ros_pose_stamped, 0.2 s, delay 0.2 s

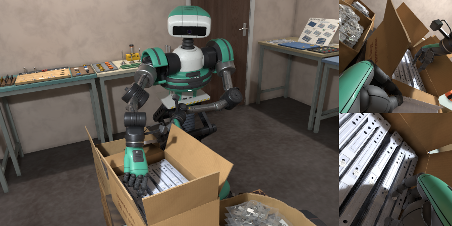R 648 -541 898, -26 -23 -94, 96 -10 -24, 20, tips 15 27 124, 21 80 125, 7 43 74, -10 41 65, -22 40 59. L 447 -361 923, 15 -97 -21, -98 -18 11, 0, tips 15 -44 124, 16 -52 126, 7 -45 63, -10 -43 56, -22 -42 51. Base. Camera 1391 -742 1483, -83 38 -40, 44 90 -5
right_pose: {position: {x: 0.6476, y: -0.5413, z: 0.8985}, orientation: {x: -0.721, y: -0.671, z: 0.175, w: 0.007}}
right_gripper: {position: 0.0196}
right_thumb: {thumb_x: 0.0153, thumb_y: 0.0271, thumb_z: 0.1243}
right_index: {index_x: 0.0209, index_y: 0.0799, index_z: 0.1254}
right_middle: {middle_x: 0.0065, middle_y: 0.0434, middle_z: 0.0736}
right_ring: {ring_x: -0.0099, ring_y: 0.0409, ring_z: 0.0647}
right_little: {little_x: -0.0220, little_y: 0.0398, little_z: 0.0585}
left_pose: {position: {x: 0.4465, y: -0.3606, z: 0.9229}, orientation: {x: 0.619, y: -0.471, z: 0.453, w: 0.436}}
left_gripper: {position: 0.0000}
left_thumb: {thumb_x: 0.0152, thumb_y: -0.0436, thumb_z: 0.1238}
left_index: {index_x: 0.0165, index_y: -0.0524, index_z: 0.1255}
left_middle: {middle_x: 0.0066, middle_y: -0.0448, middle_z: 0.0629}
left_ring: {ring_x: -0.0104, ring_y: -0.0428, ring_z: 0.0557}
left_little: {little_x: -0.0221, little_y: -0.0416, little_z: 0.0507}
base: {forward: 0.0000, left: 0.0000, turn_left: 0.000}

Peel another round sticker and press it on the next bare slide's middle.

right_gripper: {position: 0.0025}
right_thumb: {thumb_x: 0.0175, thumb_y: 0.0457, thumb_z: 0.1189}
right_index: {index_x: 0.0207, index_y: 0.0796, index_z: 0.1255}
right_middle: {middle_x: 0.0065, middle_y: 0.0434, middle_z: 0.0734}
right_ring: {ring_x: -0.0099, ring_y: 0.0409, ring_z: 0.0646}
right_little: {little_x: -0.0218, little_y: 0.0399, little_z: 0.0586}
left_pose: {position: {x: 0.4465, y: -0.3606, z: 0.9229}, orientation: {x: 0.620, y: -0.471, z: 0.453, w: 0.435}}
left_thumb: {thumb_x: 0.0190, thumb_y: -0.0691, thumb_z: 0.1110}
left_index: {index_x: 0.0216, index_y: -0.0264, index_z: 0.1122}
left_ring: {ring_x: -0.0107, ring_y: -0.0422, ring_z: 0.0562}
left_little: {little_x: -0.0215, little_y: -0.0417, little_z: 0.0515}
base: {forward: -0.0001, left: 0.0000, turn_left: 0.000}
